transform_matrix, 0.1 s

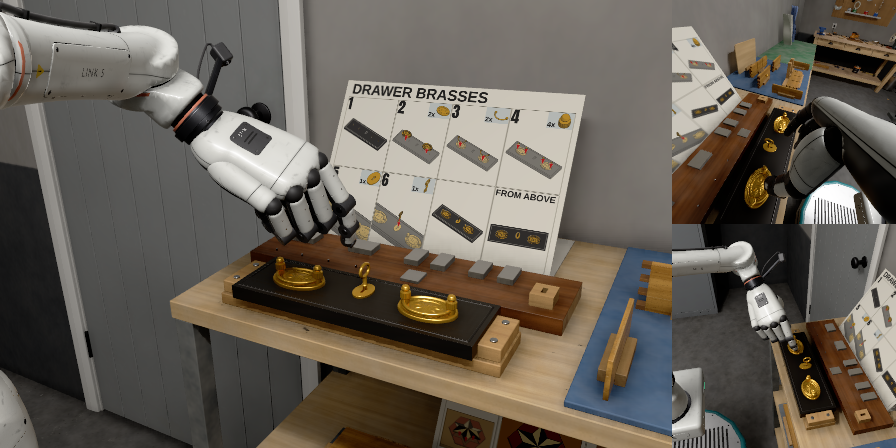R 528 -12 144, 43 -3 -90, -3 -100 1, 59, tips 21 11 176, 21 122 178, 9 62 106, -14 57 94, -30 56 85. Base. Camera -158 -458 471, 80 47 -37, 50 -87 -3
matrix: 0.900 -0.035 0.435 0.528 -0.026 -0.999 -0.026 -0.012 0.436 0.012 -0.900 0.144; gripper: 0.059; thumb: 0.021 0.011 0.176; index: 0.021 0.122 0.178; middle: 0.009 0.062 0.106; ring: -0.014 0.057 0.094; little: -0.030 0.056 0.085
base: 0.000 0.000 0.000

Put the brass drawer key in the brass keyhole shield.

matrix: 0.833 -0.010 0.553 0.515 -0.006 -1.000 -0.009 0.005 0.553 0.004 -0.833 0.152; gripper: 0.060; little: -0.030 0.056 0.084
